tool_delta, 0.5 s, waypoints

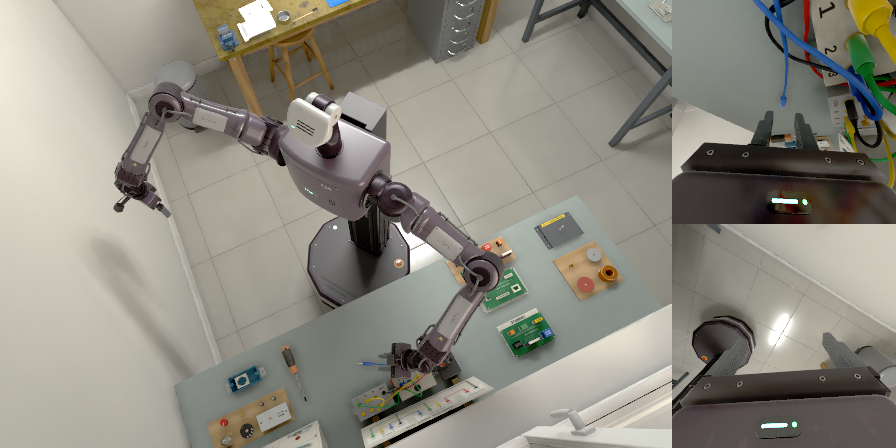R -804 1517 733, 0 100 0, -84 0 54, 110. L 8 1658 185, -62 79 4, -7 0 -100, 30. Base. Camera 1729, -8 92 39, 100 9 0

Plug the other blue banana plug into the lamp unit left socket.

R500500500 L490499558498500497496 B500500500
